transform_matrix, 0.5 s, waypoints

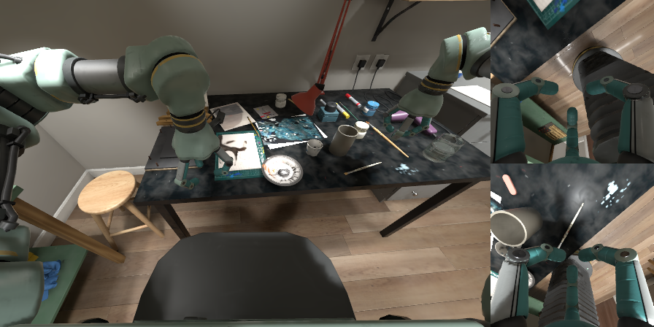R 555 -499 920, 0 0 -100, -95 -32 0, 22, tips 0 -19 132, 16 9 133, -17 9 133. L 378 97 940, 0 0 -100, -1 -100 0, 46, tips 0 31 133, 27 -15 133, -27 -15 132. Base. Head 0 47. Camera 105 -2 1277, 68 0 -74, -1 -100 0
right matrix: 0.320 -0.948 0.000 0.555 -0.948 -0.320 0.003 -0.499 -0.003 -0.001 -1.000 0.920; gripper: 0.022; thumb: 0.000 -0.019 0.132; index: 0.016 0.009 0.133; middle: -0.017 0.009 0.133
left matrix: 1.000 -0.008 -0.001 0.378 -0.008 -1.000 0.002 0.097 -0.001 -0.002 -1.000 0.940; gripper: 0.046; thumb: 0.000 0.031 0.133; index: 0.027 -0.015 0.133; middle: -0.027 -0.015 0.132
base: 0.000 0.000 0.000
head: -0.008 0.824

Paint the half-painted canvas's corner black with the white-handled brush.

right matrix: 0.328 -0.945 -0.001 0.559 -0.945 -0.328 0.003 -0.501 -0.003 0.000 -1.000 0.749; gripper: 0.023; thumb: 0.000 -0.019 0.133; index: 0.016 0.010 0.133; middle: -0.017 0.010 0.133
left matrix: 1.000 -0.008 -0.002 0.378 -0.008 -1.000 0.002 0.097 -0.002 -0.002 -1.000 0.940; index: 0.026 -0.015 0.133; middle: -0.026 -0.015 0.133
